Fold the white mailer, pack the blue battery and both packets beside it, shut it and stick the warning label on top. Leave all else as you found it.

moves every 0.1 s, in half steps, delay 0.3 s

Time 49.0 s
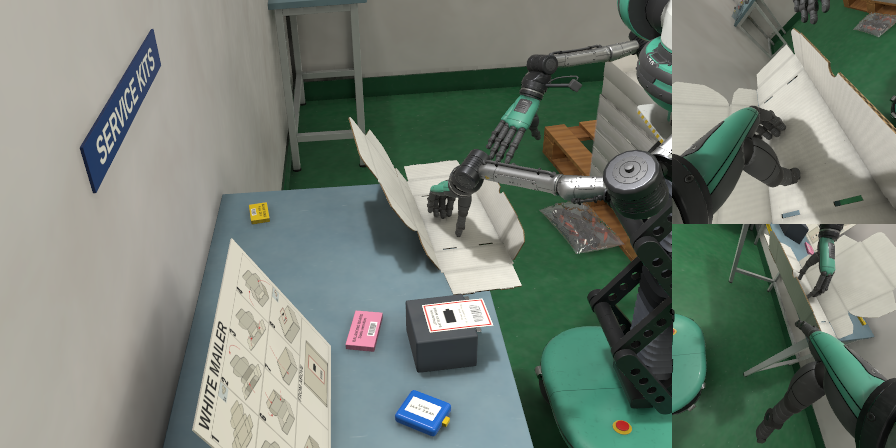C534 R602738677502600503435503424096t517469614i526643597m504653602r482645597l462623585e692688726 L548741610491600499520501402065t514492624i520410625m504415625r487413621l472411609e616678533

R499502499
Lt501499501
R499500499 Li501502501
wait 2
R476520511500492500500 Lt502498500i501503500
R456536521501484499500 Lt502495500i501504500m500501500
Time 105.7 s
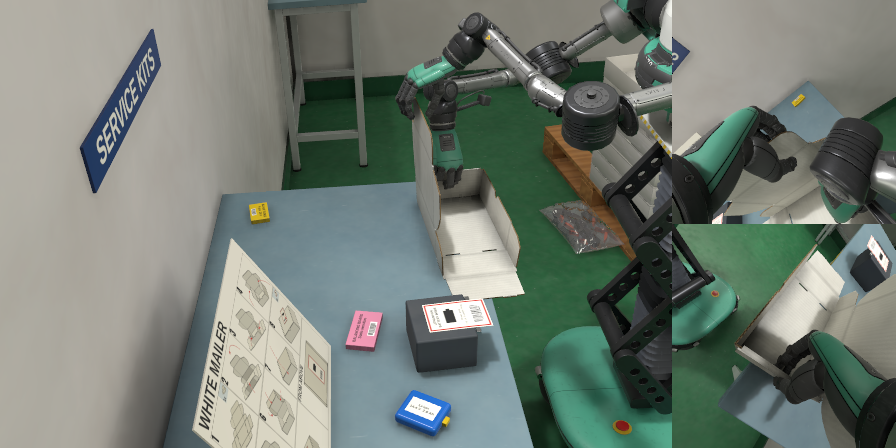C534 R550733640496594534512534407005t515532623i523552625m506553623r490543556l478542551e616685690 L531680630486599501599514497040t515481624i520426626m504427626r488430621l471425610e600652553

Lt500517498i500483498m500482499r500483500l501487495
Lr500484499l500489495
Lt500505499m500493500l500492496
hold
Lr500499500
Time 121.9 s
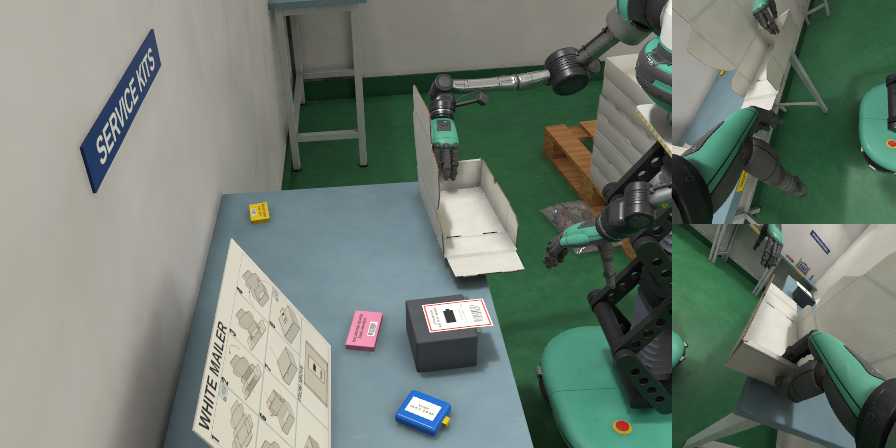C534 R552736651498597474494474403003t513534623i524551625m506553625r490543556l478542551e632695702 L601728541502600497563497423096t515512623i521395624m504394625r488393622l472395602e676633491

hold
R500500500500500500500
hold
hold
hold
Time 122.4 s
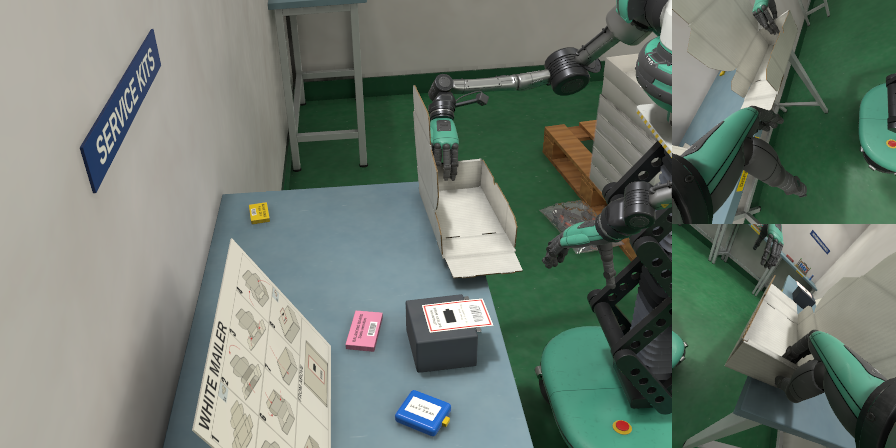C534 R552736651498597475495474403003t513534623i523551625m506553625r490543556l478542551e632695702 L601728541502600497563497423096t515512623i521395624m504394625r488393622l472395602e676633491

Rt509533484i495481491m498483490
Rt503513496i498493497m499493497
R501502501499502499500t500499500i499500500m499500500
Ri499501500m499501500
Rt500498499i500501499m500501499
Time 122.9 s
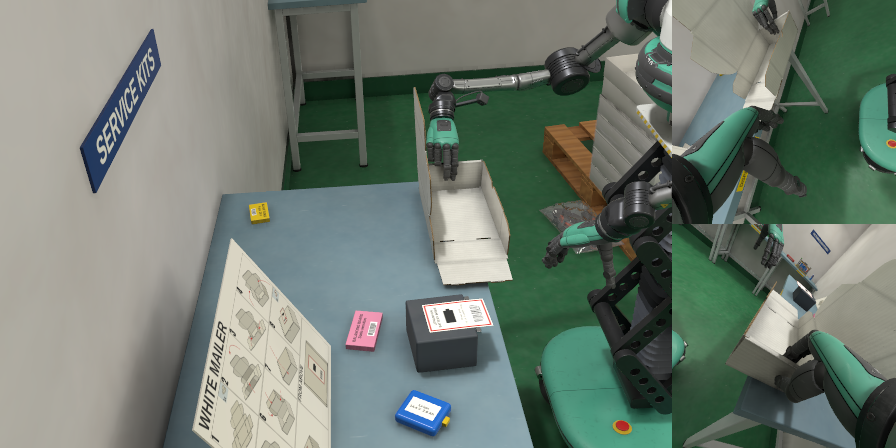C534 R552736651498597475495475403003t514534623i524552626m507553625r490543556l478542551e632695702 L601728541502600497563497423096t515512623i521395624m504394625r488393622l472395602e676633491

Ri500502499m500502499
Rt501496500i500506499m500506499r500500501l500500501
Rt501490501i500516500m500513500r500498505l501498503
Rt501486501i500518500m500516500l501497504
Rt501483501i500519500m500518500r500498509l500499504
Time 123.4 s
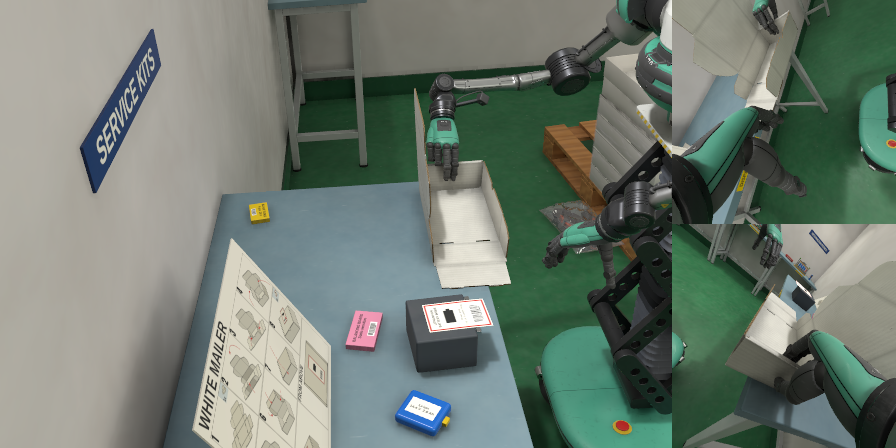C534 R552736651498597474494474404009t513531622i523554625m506556625r490543556l478542551e632695702 L601728541502600497563497423096t515512623i521395624m504394625r488393622l472395602e676633491

Rt501483501i500517500m500517500r500499508l500500503
Rt500487501i500513500m500514500r500500508l500500503
Rt500494500r500500508
Rt500499500l500500502
hold
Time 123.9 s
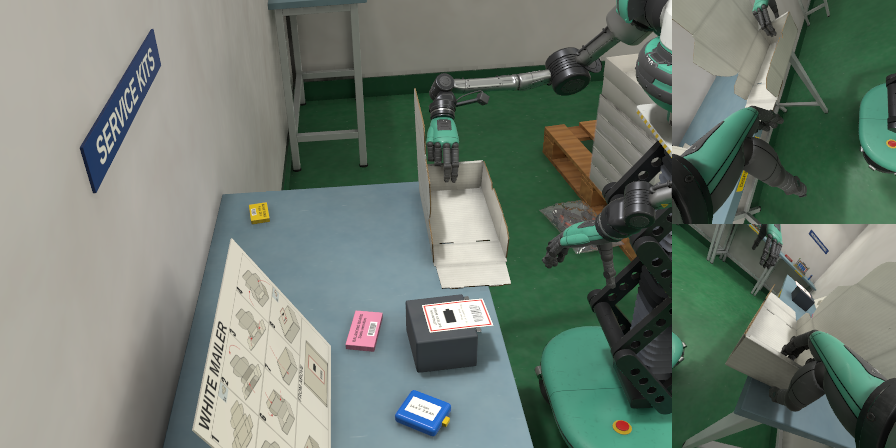C534 R552736652497597474494474404056t515510624i523581625m506581625r490540565l478540556e633695702 L601728541502600497563497423096t515512623i521395624m504394625r488393622l472395602e676633491

Rl501499501
R500506497l501499501
R500502497r499500502
R500496497
R500486497
R501474499r500500499
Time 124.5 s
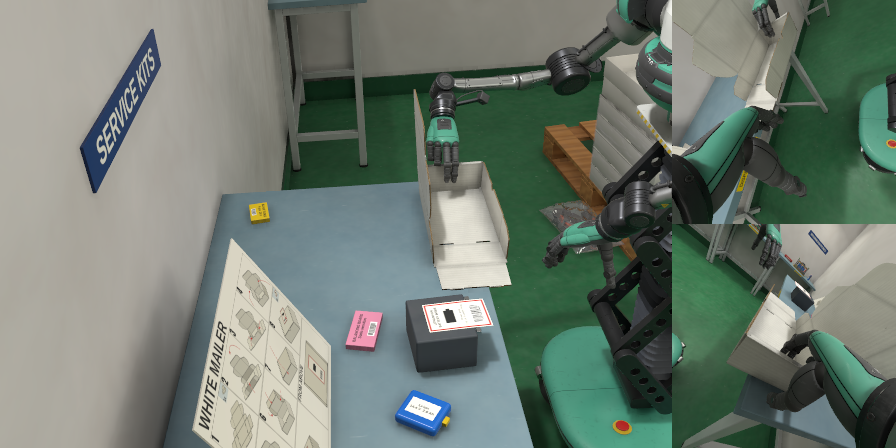C534 R552736652497596474494474404064t515507624i523586625m506586625r490540570l479539559e633695703 L601728541502600497563497423096t515512623i521395624m504394625r488393622l472395602e676633491

R500458500
R501448499501500499500r501500498
R499450486507498498500r501500498
R499464469515498498500r500500498
R498480449525498499500r500500498
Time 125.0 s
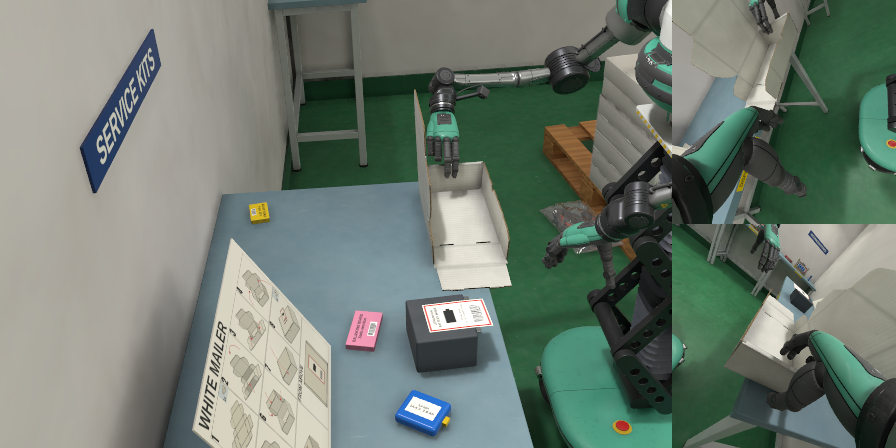C534 R552729651498597474494474404064t515507624i523586625m506586625r490539570l479539560e632693704 L601728541502600497563497423096t515512623i521395624m504394625r488393622l472395602e676633491

R498494435531496499500r500500498
R498510432525496499500
R498526438518498498500r500501499
R500544450
R501558463503500500500
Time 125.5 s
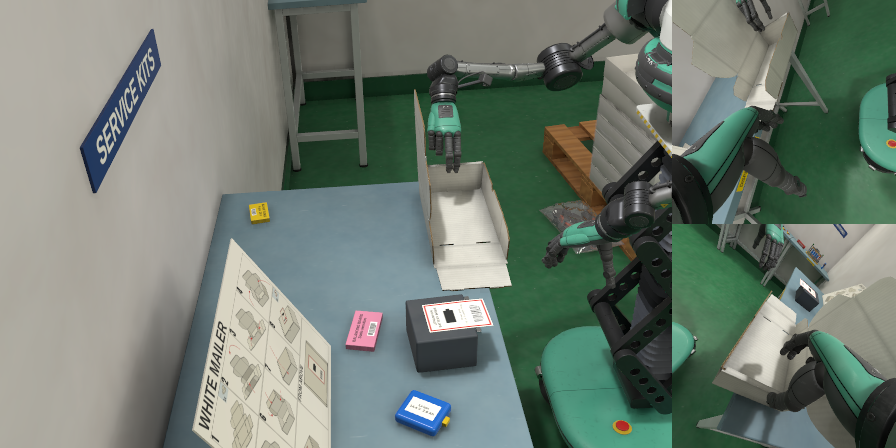C534 R552723640500600494496494400064t515507624i523586625m506587625r490539567l479539560e624690698 L601728541502600497563497423096t515512623i521395624m504394625r488393622l472395602e676633491

R502564477
R501562490
R500552497
R500540500
R500530500
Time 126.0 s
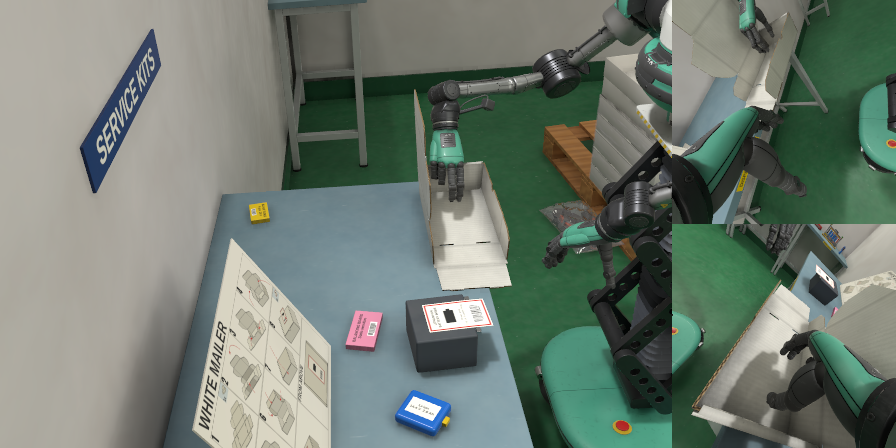C534 R552737630501600500497500400064t515507624i523586625m506587625r490540567l479539560e623692691 L601728541502600497563497423096t515512623i521395624m504394625r488393622l472395602e676633491

R500526500
R501526501
Rt499502501m500500501
Rt499503501i501502501
Rt499504501
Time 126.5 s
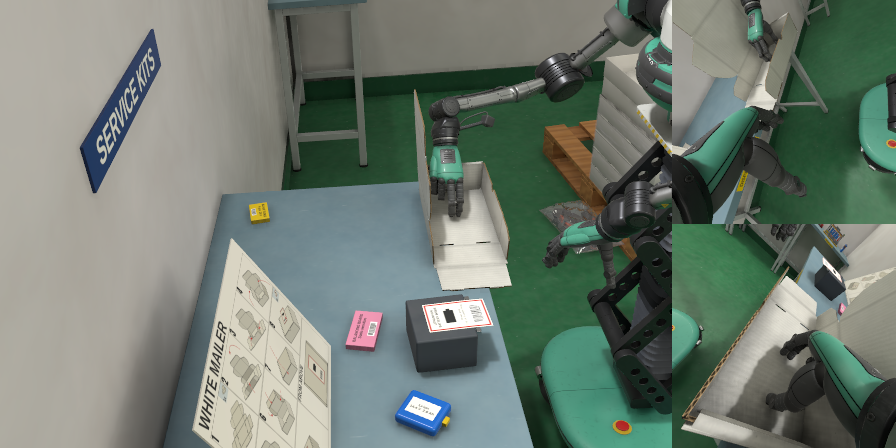C534 R552743630500600500497500400065t515505624i523585625m506586625r490540567l479539560e624693689 L602728541502600497563497423096t515512623i521395624m504394625r488393622l472395602e676633491

Rm500501501
R503526506t499505500i501504500m500502501
Rt499505500
Rt499505500 Lt500503499i501492497m500490498r499490497l497495497
Rt498505500i500504500 Lt501512495i503485493m500481494r497482492l495494496
